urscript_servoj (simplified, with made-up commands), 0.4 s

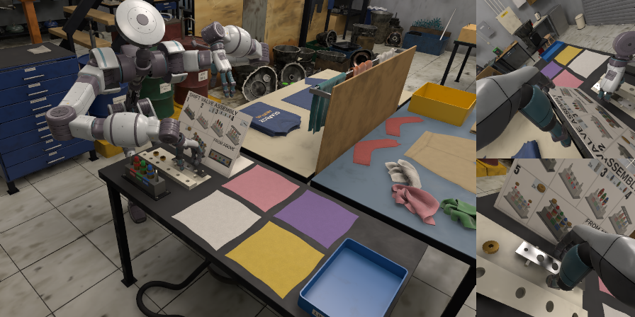R joints 117 37 -84 95 112 -68 -55, 714 -18 37, 1 0 -100, -29 96 0, 54, tips 21 21 153, 30 95 155, 6 95 154. L joints 138 57 -68 125 79 -98 64, 637 192 343, 0 0 -100, -100 0 0, 119, tips 22 14 152, 30 -130 154, 6 -130 154. Torso joints 287. Base. Camera 1962 -606 941, -69 48 -53, 54 84 5
right: servoj([2.0379, 0.6517, -1.4617, 1.6535, 1.9585, -1.1880, -0.9645])
right: rq_move(140)
right: set_thumb([0.021, 0.021, 0.153])
right: set_index([0.030, 0.095, 0.155])
right: set_middle([0.006, 0.095, 0.154])
left: servoj([2.4059, 0.9904, -1.1834, 2.1735, 1.3856, -1.7152, 1.1235])
left: rq_move(0)
left: set_thumb([0.022, 0.014, 0.152])
left: set_index([0.030, -0.130, 0.154])
left: set_middle([0.006, -0.130, 0.154])
set_torso([0.287])
set_base([0.000, 0.000, 0.0000])

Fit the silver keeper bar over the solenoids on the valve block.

right: servoj([2.0292, 0.6521, -1.4638, 1.6530, 1.9515, -1.1802, -0.9697])
right: set_index([0.030, 0.095, 0.154])
